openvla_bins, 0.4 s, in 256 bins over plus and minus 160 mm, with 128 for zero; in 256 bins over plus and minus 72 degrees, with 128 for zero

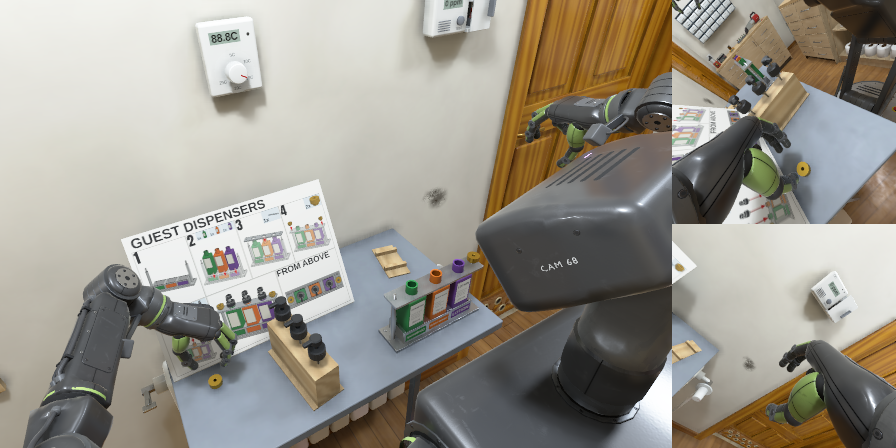R 404 -145 790, 2 49 87, -50 -75 43, 59, tips 15 10 125, 24 83 125, 6 84 125, -10 40 65, -21 39 59. L -236 253 769, 4 82 57, -97 18 -18, 38, tips 15 -20 124, 24 -73 125, 6 -73 125, -10 -41 66, -21 -39 59. Base. Camera 1625, -4 -82 -58

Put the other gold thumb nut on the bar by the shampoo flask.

128 128 128 128 128 128 156 128 128 128 128 128 128 128 128 128 128 128 128 128 128 128 125 134 134 128 129 128 101 128 128 128 128 128 128 128 128 128 128 128 128 128 128 128 128 128 128
